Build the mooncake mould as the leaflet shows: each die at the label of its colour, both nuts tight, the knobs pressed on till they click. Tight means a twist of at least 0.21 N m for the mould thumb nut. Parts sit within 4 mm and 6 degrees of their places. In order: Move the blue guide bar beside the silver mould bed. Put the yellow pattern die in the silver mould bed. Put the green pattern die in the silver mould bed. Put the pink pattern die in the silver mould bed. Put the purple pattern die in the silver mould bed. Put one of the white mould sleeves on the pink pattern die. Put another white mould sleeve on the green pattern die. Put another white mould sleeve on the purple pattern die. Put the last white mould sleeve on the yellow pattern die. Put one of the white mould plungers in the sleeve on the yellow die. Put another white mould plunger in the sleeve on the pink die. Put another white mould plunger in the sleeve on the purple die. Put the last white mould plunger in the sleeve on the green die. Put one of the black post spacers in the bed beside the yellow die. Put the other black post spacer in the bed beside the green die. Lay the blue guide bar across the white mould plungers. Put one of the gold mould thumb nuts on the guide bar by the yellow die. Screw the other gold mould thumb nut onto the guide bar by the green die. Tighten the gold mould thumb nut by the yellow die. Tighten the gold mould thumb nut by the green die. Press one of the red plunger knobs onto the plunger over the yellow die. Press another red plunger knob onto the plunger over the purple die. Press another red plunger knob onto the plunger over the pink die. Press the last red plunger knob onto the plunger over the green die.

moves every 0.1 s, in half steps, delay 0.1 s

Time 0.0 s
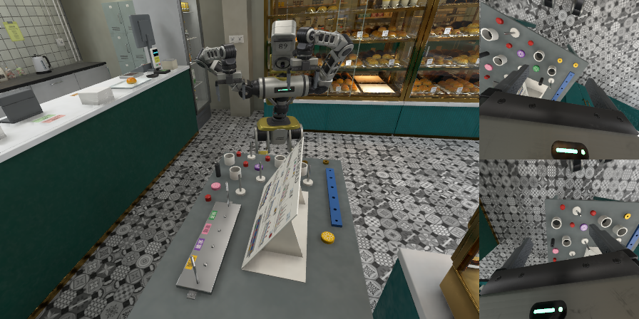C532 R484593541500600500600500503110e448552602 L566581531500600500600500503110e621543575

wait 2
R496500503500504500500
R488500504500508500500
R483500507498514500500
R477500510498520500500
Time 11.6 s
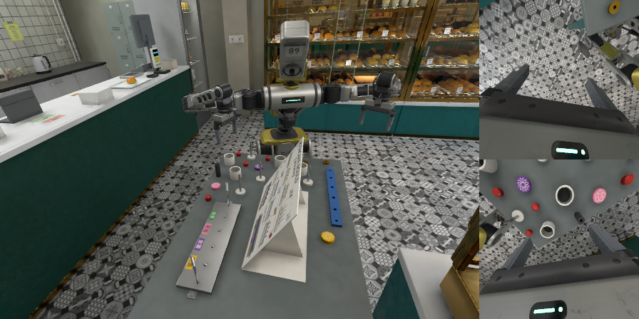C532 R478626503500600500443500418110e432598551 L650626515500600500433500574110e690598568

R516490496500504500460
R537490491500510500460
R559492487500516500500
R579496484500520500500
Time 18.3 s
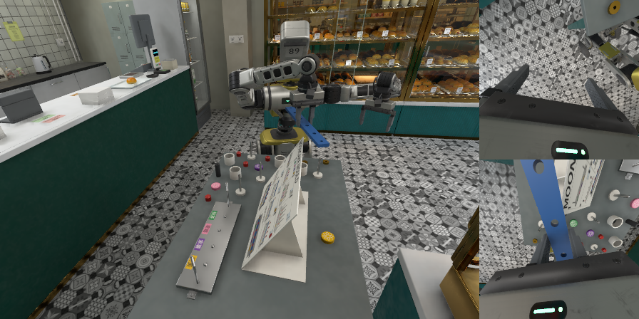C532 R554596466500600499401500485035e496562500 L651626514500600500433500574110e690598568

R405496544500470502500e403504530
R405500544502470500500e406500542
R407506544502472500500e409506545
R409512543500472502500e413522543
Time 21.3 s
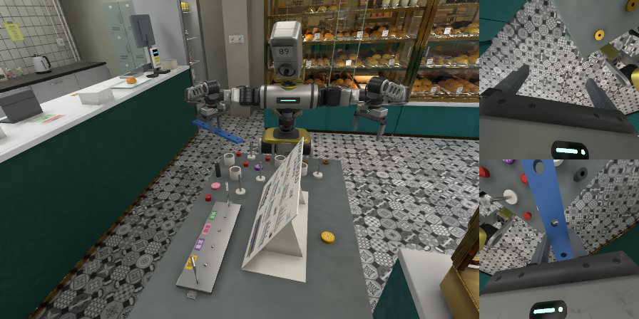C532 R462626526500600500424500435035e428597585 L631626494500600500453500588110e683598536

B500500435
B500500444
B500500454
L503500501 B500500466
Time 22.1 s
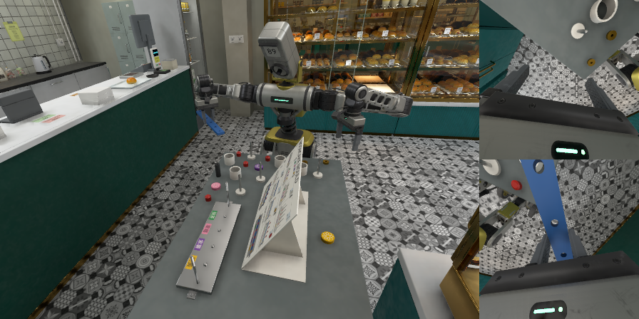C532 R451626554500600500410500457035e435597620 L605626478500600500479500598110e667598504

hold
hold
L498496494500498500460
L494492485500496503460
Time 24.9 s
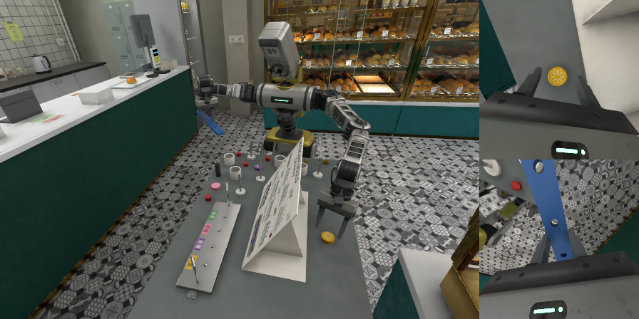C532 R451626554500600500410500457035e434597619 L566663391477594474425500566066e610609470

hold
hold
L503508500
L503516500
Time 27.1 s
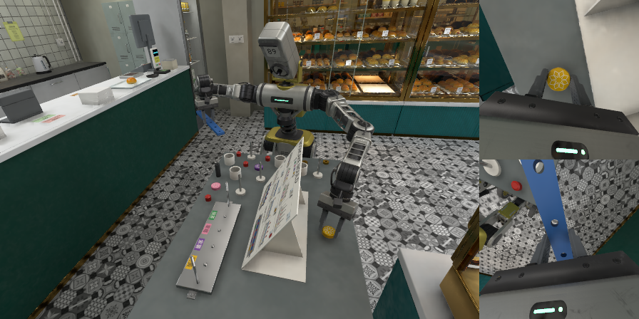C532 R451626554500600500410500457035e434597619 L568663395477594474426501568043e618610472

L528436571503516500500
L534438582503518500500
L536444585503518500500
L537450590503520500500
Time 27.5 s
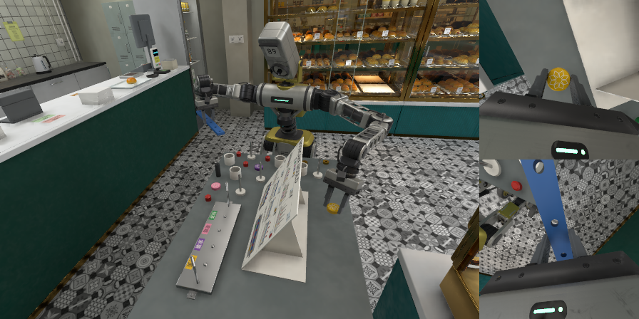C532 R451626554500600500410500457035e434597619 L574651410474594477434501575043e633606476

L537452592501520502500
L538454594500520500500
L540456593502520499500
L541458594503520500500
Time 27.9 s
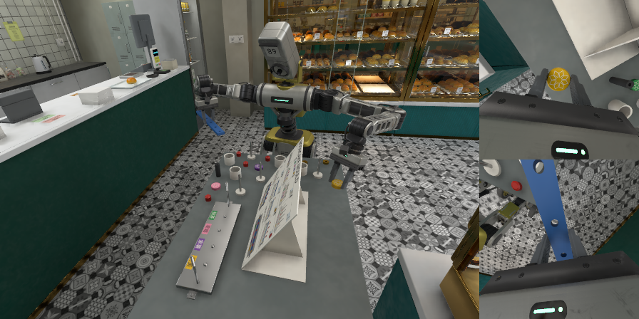C532 R451626554500600500410500457035e434597619 L583640430471594480446501584043e650603486

L539460596503522500500
L539460596503522500500
L539464596503522500500
L540468597502522499500
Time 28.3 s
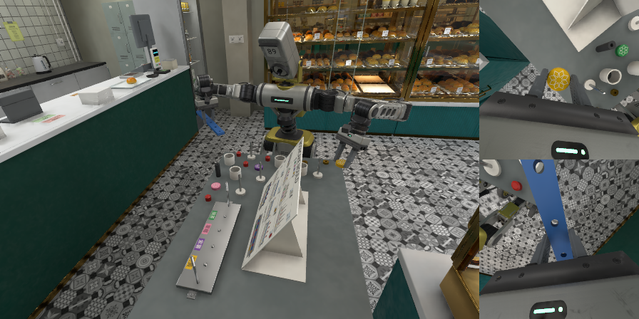C532 R451626554500600500410500457035e434597619 L592631451468594486460501592043e663600499

L542474596500520500500
L539480588501518502500
L532486576503518500500e528502561
L522490553503514500500
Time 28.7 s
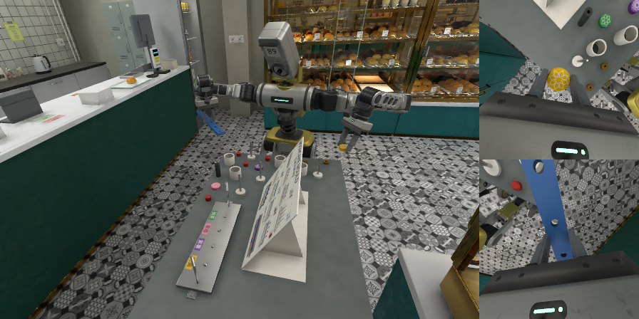C532 R451626554500600500410500457035e434597619 L601626473467594491475501597043e674599519

L514494532
L506498515502504499500
hold
hold
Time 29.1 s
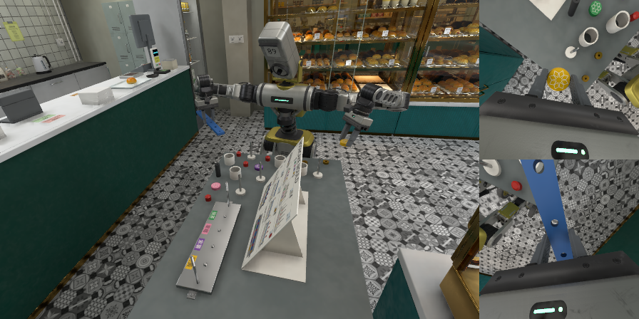C532 R451626554500600500410500457035e434597619 L603626478467594493479500598043e675599523

hold
hold
B495500494
B485500483
B474501470
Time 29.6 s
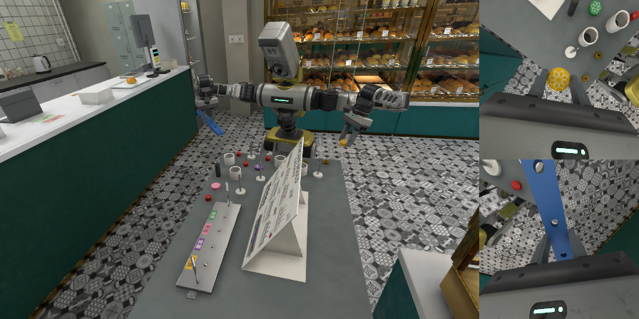C532 R451626555500600500409500458035e435597621 L603626477467594493479500598043e675599522

L501498504498500501500 B464501459
R501498504 B455502449
B448503441
L500498503 B442504434
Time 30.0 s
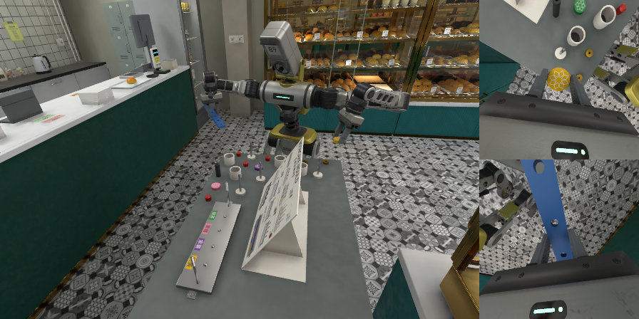C532 R457626587500600500404500471035e455597659 L596626488466594498494500600043e675599522

B438504429
L500500500 B436504426
B435504424
B436505425
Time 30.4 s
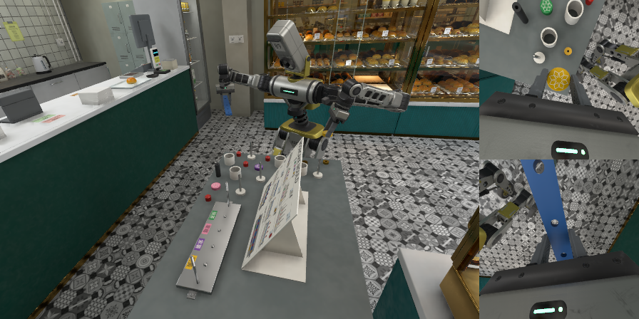C532 R473626627500600500400500490035e480597694 L591625504466594504513500599043e674599521

B439505429
B443504434
B449503441
B456502449
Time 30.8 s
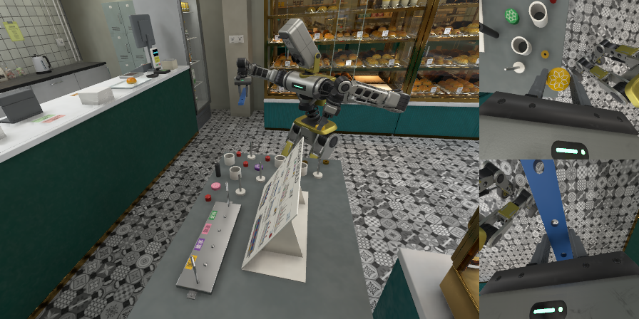C532 R501626668500600500401500512035e522597732 L588626522468594512534500594043e673599521

L501500498 B464501459
B474501470
B485500482
R497500497 L499502498 B495500492
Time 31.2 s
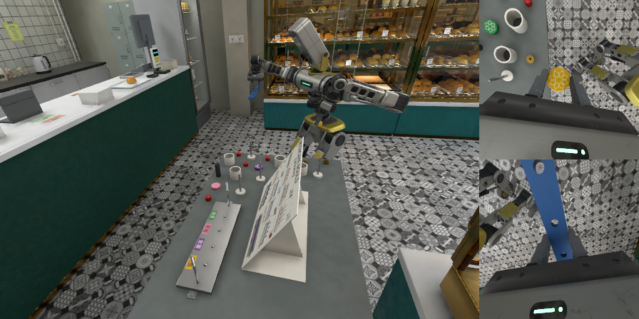C532 R521626690500600500403500525035e551597750 L589625533469594516546500589043e673599521

R497500497 B505500494
B515500486
B524499476
B532499467
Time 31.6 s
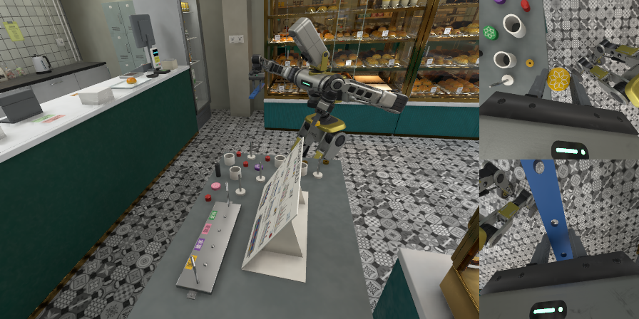C532 R522626692500600500404500528035e553597751 L584625533470594517549500587043e668599519

B540498458
B548498451
B554497445
B559497439
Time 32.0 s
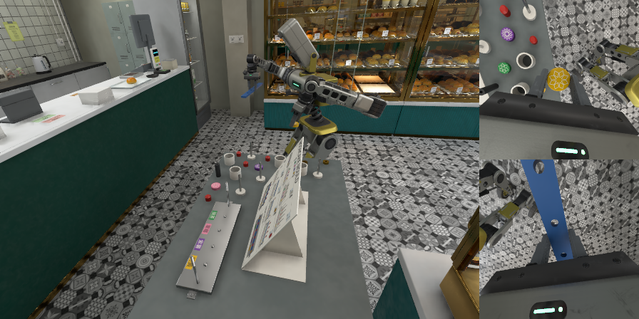C532 R511626699500600500409500542035e550597754 L549625533473594521561500579043e624599505

R500498502 B562496435
L498500502 B565496432
B567496431
R500500500 B568496431
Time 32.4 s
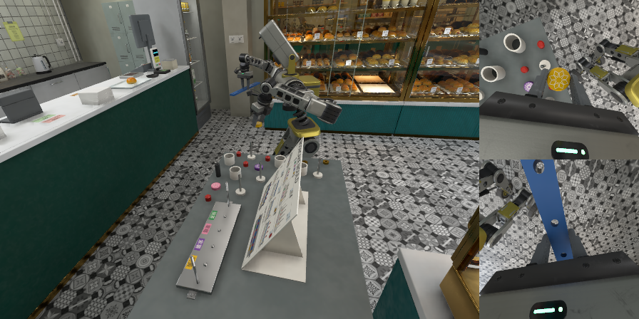C532 R498626712500600500420500560035e548597758 L502626542478594526576500565043e568599499

B566495432
B563495434
B560496438
B555497443
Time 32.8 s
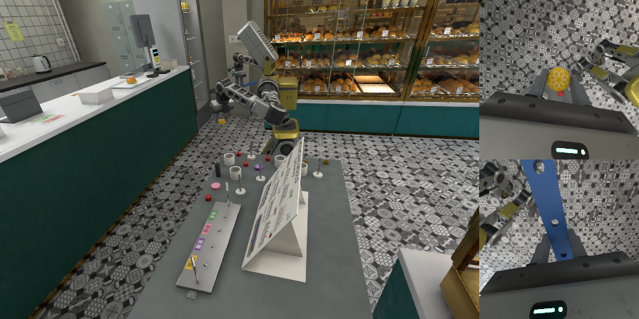C532 R489626726500600500432500573035e547597761 L461626558483594530587500550043e526599502

B549498450
L502498499 B541499457
B534499465
B525499474
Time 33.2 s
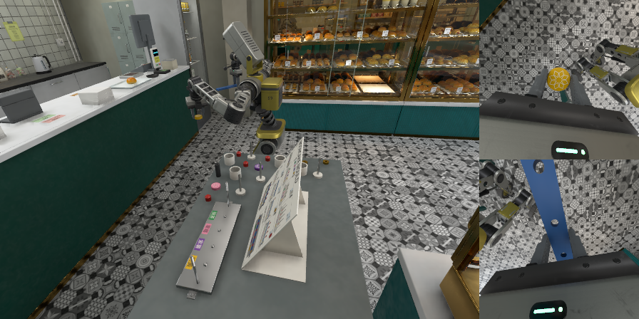C532 R483626740500600500446500584035e546597765 L427626579489594532594500534043e478599514

R500498500 B516500483
R499498498 L505498497 B507500492
R501498497 B504500501
B506500508
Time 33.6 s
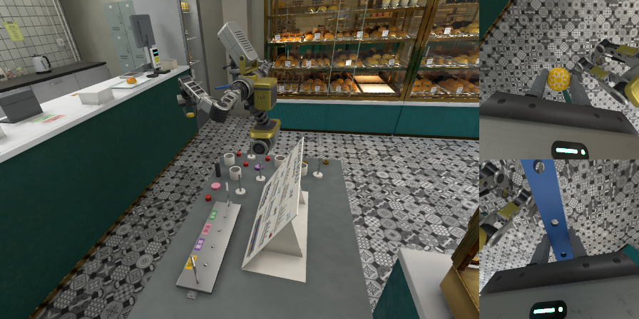C532 R481626744500600500449500586035e545597766 L419626585490594533595500530043e470599517

B511500514
B517501520
B523501526
R497498499 L499502498 B528501532
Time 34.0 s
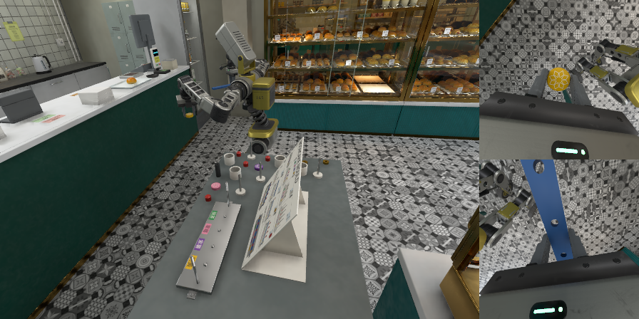C532 R473626744500600500446500584035e536597768 L417625583488594532594500534043e471599517

B532501538
B537501544
L499500498 B541502549
B545502554
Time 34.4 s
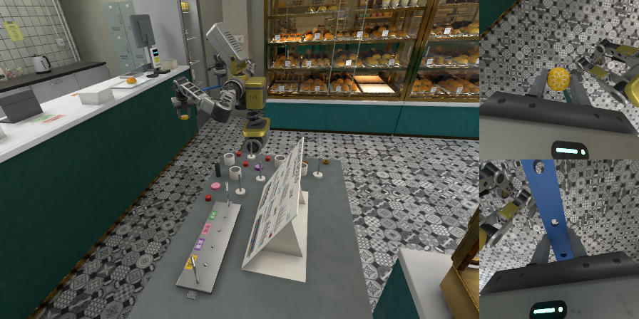C532 R448626742500600500437500577035e507597774 L411625576484594531590500544043e472599517

B549503558
B552503563
R498500499 B555503567
B559504570
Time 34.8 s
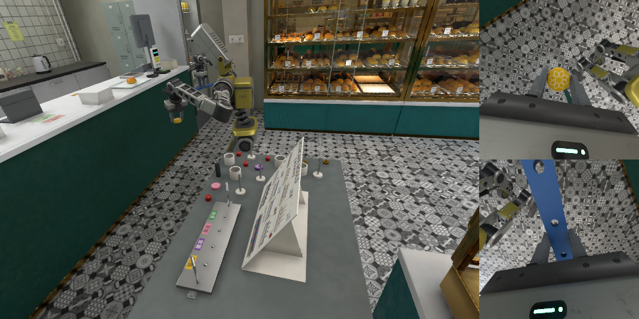C532 R409626734500600500424500565035e462597776 L403625563479594527580500560043e474599516

B562504573
L500502498 B563504576
R500498498 B565505579
L502500500500498500500 B567505581
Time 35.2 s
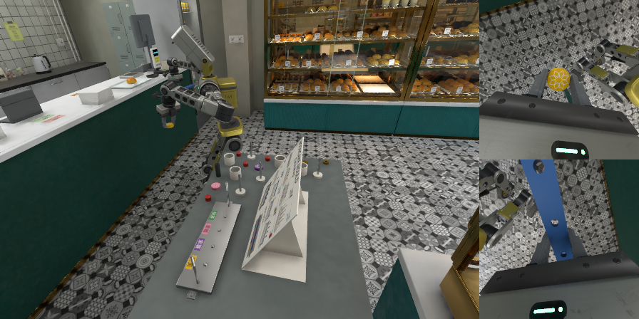C532 R364626714500600500411500546035e406597767 L396625546474594522565500576043e476599517

B568505582
B569505582
B569506583
B569506583
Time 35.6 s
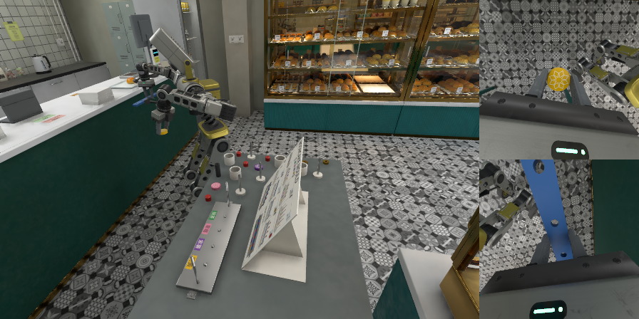C532 R320626680500600500402500522035e348597742 L394625526469594514543500590043e479599518

B568505583
B567505581
B566505580
B565505578
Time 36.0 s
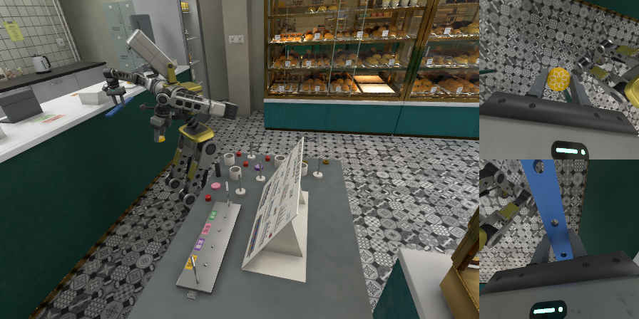C532 R283626630500600500400500494035e287597691 L397625503466594505515500599043e481599519

B563504576
B561504573
B558504569
B555503565
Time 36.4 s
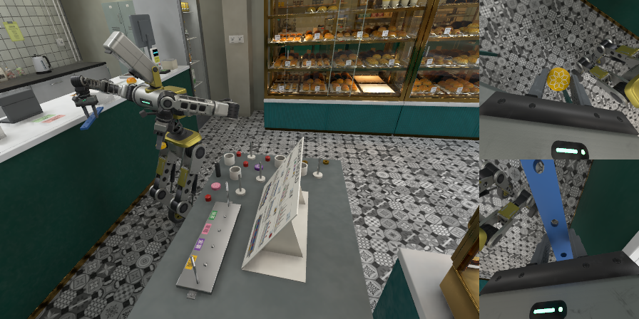C532 R264626582500600500404500471035e254597644 L404625486466594497492500600043e483599521

B551503562
R500498503 B547502558
B544502553
L500500500 B540502547
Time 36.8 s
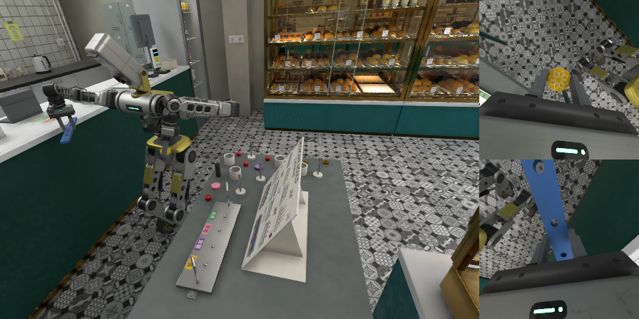C532 R257626542500600500412500453035e236597602 L413625473467594491473500596043e483599522

B535501542
B530501537
B525501531
R501498502 B521500524
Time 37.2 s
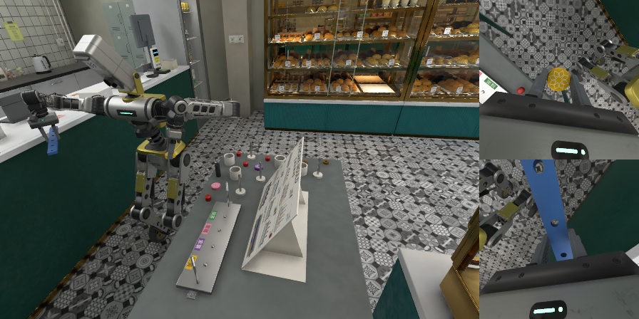C532 R257626517500600500417500444035e230597580 L420626467468594487463500593043e484599523

L500500500500502500500 B516500518
B510500513
R499498503 B505500507
hold
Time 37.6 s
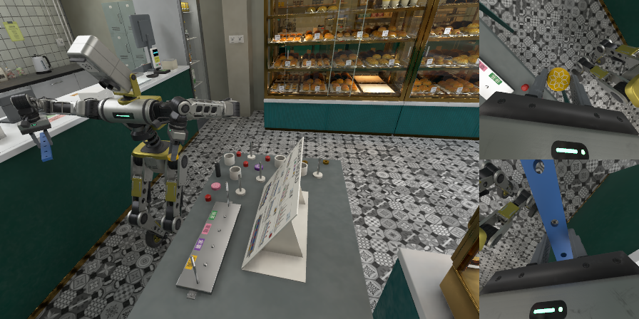C532 R258626504500600500421500439035e228597565 L423626463469594486458500591043e484599523

hold
hold
L500500500
hold
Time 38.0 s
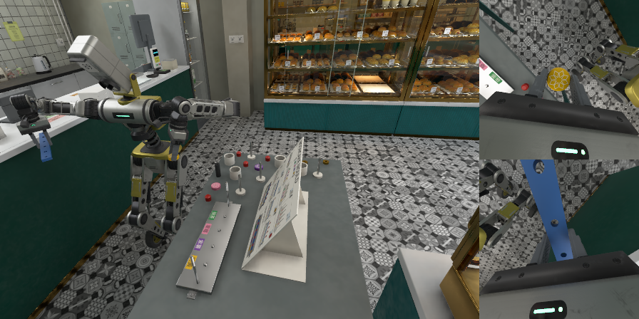C532 R258626504500600500421500438035e227597564 L423626463469594485458500591043e484599523

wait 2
B503500505
B507500512
B512500520
B516500528
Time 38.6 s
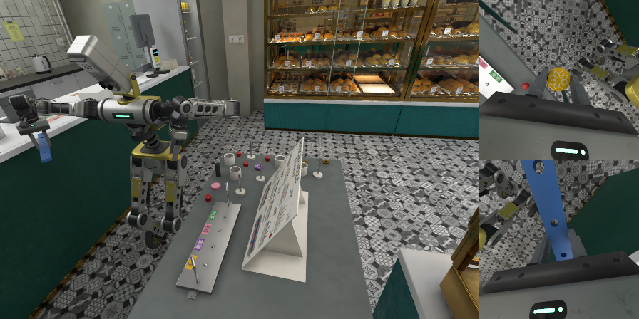C532 R258626500500600500423500436035e227597557 L425625463469594484455500590043e484599525

L502500499 B520501535
R501498497 B524501542
B529501549
L500500500 B532502555
